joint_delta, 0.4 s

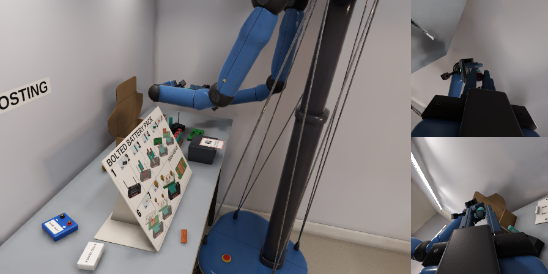R joints 12 -5 72 117 -74 -74, 487 -107 209, 59 75 30, 66 -24 -71, 30. L joints -6 14 70 80 -83 22, 509 -50 210, -1 -98 -18, 46 -16 87, 17. Torso joints 804. Base. Camera -169 1193 652, 35 -83 -44, -90 -43 10

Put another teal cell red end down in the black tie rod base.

R501499505495502502483 L500500500500500500495 B500500500
